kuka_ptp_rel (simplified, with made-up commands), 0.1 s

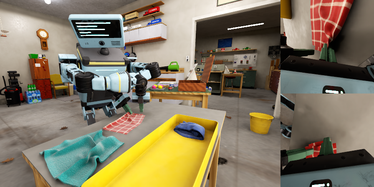R joints 110 -3 -87 76 91 -83 -63, 444 128 32, -23 18 -96, 63 78 -1, 0. L joints 122 5 -115 120 55 -105 61, 416 55 17, 55 32 -77, -66 -39 -64, 3. Torso joints 293. Base. Camera 1165 -348 302, -83 54 -18, 55 84 -2

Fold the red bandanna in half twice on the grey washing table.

R: PTP_REL {A1 -0.47, A2 0.06, A3 -0.24, A4 -0.09, A5 -0.38, A6 0.33, A7 -0.17}
R: GRIP(1.3)
L: GRIP(5.4)
